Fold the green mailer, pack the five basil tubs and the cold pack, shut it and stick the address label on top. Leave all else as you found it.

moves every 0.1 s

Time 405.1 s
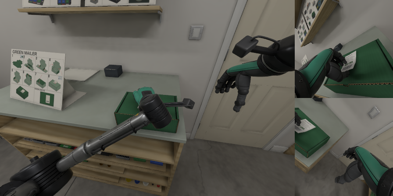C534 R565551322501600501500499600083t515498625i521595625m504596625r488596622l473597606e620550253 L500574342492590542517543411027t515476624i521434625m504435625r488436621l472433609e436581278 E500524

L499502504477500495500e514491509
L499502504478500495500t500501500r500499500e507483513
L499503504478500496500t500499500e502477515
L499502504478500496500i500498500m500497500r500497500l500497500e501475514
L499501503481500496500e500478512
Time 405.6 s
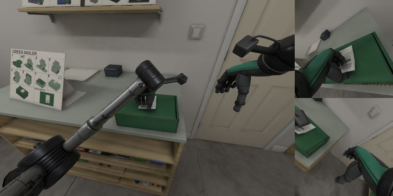C534 R565551322501600501500499600083t515498625i521595625m504596625r488596622l473597606e620550253 L500576343499600502518502402032t516479624i521433625m504433625r487432622l472430609e440572284 E500524

L500499502485500497500t499500500i500495500m500495500r500495500l500495500e499481509
L500499501491500498500m500495500
L500500499496500499500t499502500i500494500m500495500r500495500l500496500e497492503
L500500497498500500500i500493501l500497500e495494502
L500500497499500500500t500503501i500493501m500497501r500497500l501497500e495494502
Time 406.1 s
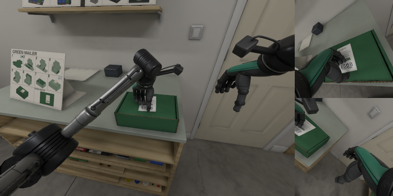C534 R565551322501600501500499600083t515498625i521595625m504596625r488596622l473597606e620550253 L500575342503599487518486403039t515480624i521427625m504426625r487426622l472424609e439566288 E500524

L500500497499500500500t500504501i500491501m500496501r500496500l501496500e496495501
L500501498499500500500t500503500i500492500m500497500e496495502
L500501498499500500500i500492500l500498500e496495502
Le496495502
hold
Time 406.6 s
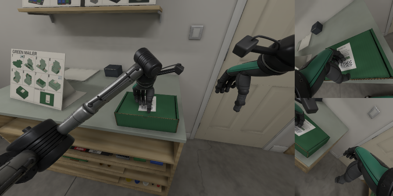C534 R565550322501600501500499600083t515498625i521595625m504596625r488596622l473597606e620550253 L501575341503599485518485403047t515484624i521421625m504422625r487422622l473420609e437563289 E500524

hold
hold
Li500496501
L499503501i500497501
L499504501
hold
Li500497500
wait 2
L500497500
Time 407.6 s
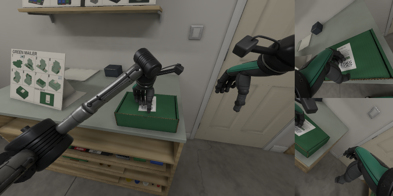C534 R565551322501600501500499600083t515498625i521595625m504596625r488596622l473597606e620550253 L501575341503599486518485403047t515484624i521422625m504422625r487422622l473420609e436563289 E500524

L501493502498500500500e500490504
L504493511498503500500i500500501e500482506
L506495520499506500500i500503500e501478506
L507497526500508500500e503475506
L508500528501508500500e503475505
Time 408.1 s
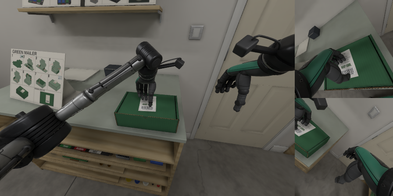C534 R565550322501600501500499600083t515498625i521595625m504596625r488596622l473597606e620550253 L503572349501599483510483402047t515484624i521422626m504422625r487422622l473420609e437554291 E500524

L506503522501506500500e504485503
L503506513501504499500e502497501
L501508505
L500508501
L500507499
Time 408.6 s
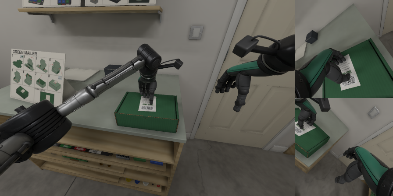C534 R565550322501600501500499600083t515498625i521595625m504596625r488596622l473597606e620550253 L505574355501599485505485401046t515484624i521423625m504422625r487422622l473420609e438550292 E500524

L500507499499500501500
L500507500
hold
hold
hold
L500501499i500497501
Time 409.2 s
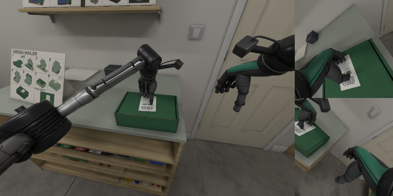C534 R565551322501600501500499600083t515498625i521595625m504596625r488596622l473597606e620550253 L505574355501599485505485401046t515484624i521424625m504422625r487422622l473420609e438550292 E500524

L500495496
L499493485e491492500
L499494473e483493499
L498496464i500501499e482500497
L498498463e485506496
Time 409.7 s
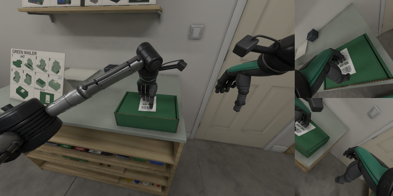C534 R565550322501600501500499600083t515498625i521595625m504596625r488596622l473597606e620550253 L504572343500599484505484401047t515484624i521422625m504422625r487422622l473420609e433549292 E500524

L499501470e489507497
L500506479499500500500e492507497
L500509489
L500508497
L500507499
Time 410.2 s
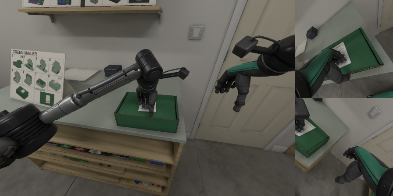C534 R565551322501600501500499600083t515498625i521595625m504596625r488596622l473597606e620550253 L504575336501599484505484401047t515484624i521423625m504422625r487422622l473420609e429552290 E500524

L500505499
Li500500501
hold
hold
L500499499t500502500i500497501m500498500r500498500l500498500
L499493499t500503500i500495500m500497500r500497500l500497500
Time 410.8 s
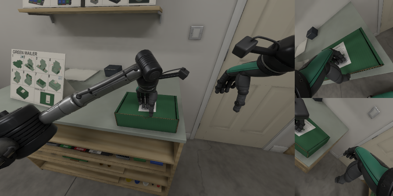C534 R565551322501600501500499600083t515498625i521595625m504596625r488596622l473597606e620550253 L504575335501599484505484401047t515484624i521422626m504422625r487421622l473420609e429552290 E500524

L496483499t500504500i500493500m500496500r500496500l500496500
L490476499t500502500i500498500m500498500r500498500l500498500e491483501
L477474497501501500500t500505500i500496500m500495500r500495500l500498500e476475497
L464476494t501503500i500499500m500497500r500497500l500497500e464480491
L452479492502501500500t501507500i500495499m500494500r500494500l501496500e454481484
